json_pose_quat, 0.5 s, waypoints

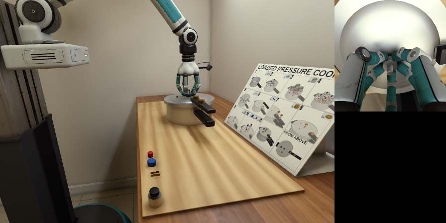R 630 47 136, 0 0 -100, -91 -40 0, 25, tips 0 -21 146, 19 -8 146, 13 15 146, -9 18 146, -20 -3 147. Base. Camera 375 -828 328, 16 94 -30, 98 -18 -4
{"arm": {"position": [0.630, 0.047, 0.136], "rotation": [0.000, 0.838, -0.546, 0.002], "gripper": 0.025, "thumb": [0.000, -0.021, 0.146], "index": [0.019, -0.008, 0.146], "middle": [0.013, 0.015, 0.146], "ring": [-0.009, 0.018, 0.146], "little": [-0.020, -0.003, 0.147]}, "base": [0.000, 0.000, 0.000]}

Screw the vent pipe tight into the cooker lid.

{"arm": {"rotation": [0.001, 0.961, -0.277, 0.001], "gripper": 0.029, "index": [0.020, -0.008, 0.146], "middle": [0.013, 0.017, 0.146], "ring": [-0.011, 0.017, 0.147], "little": [-0.021, -0.006, 0.146]}}
